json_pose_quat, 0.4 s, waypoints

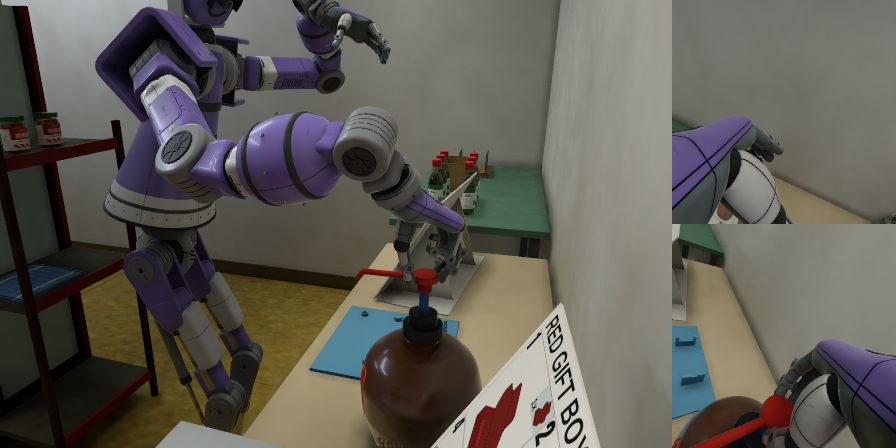R 516 -491 287, -2 4 -100, 89 46 0, 31, tips 17 24 124, 24 71 125, 5 69 124, -10 43 56. L 397 31 608, 15 -77 -63, -96 -27 11, 96, tips 15 12 123, 21 -106 124, 4 -106 125, -13 -107 122. Base. Camera 457 -1159 572, -10 95 -30, 100 10 -1
{"right": {"position": [0.516, -0.491, 0.287], "rotation": [0.018, -0.522, -0.853, -0.010], "gripper": 0.031, "thumb": [0.017, 0.024, 0.124], "index": [0.024, 0.071, 0.125], "middle": [0.005, 0.069, 0.124], "ring": [-0.010, 0.043, 0.056]}, "left": {"position": [0.397, 0.031, 0.608], "rotation": [0.299, 0.733, -0.525, 0.313], "gripper": 0.096, "thumb": [0.015, 0.012, 0.123], "index": [0.021, -0.106, 0.124], "middle": [0.004, -0.106, 0.125], "ring": [-0.013, -0.107, 0.122]}, "base": [0.000, 0.000, 0.000]}

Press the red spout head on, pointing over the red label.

{"right": {"position": [0.515, -0.491, 0.285], "rotation": [0.020, -0.522, -0.853, -0.009], "gripper": 0.037, "thumb": [0.017, 0.020, 0.124], "index": [0.024, 0.074, 0.125], "middle": [0.005, 0.071, 0.124], "ring": [-0.010, 0.042, 0.056]}, "left": {"position": [0.397, 0.030, 0.607]}}
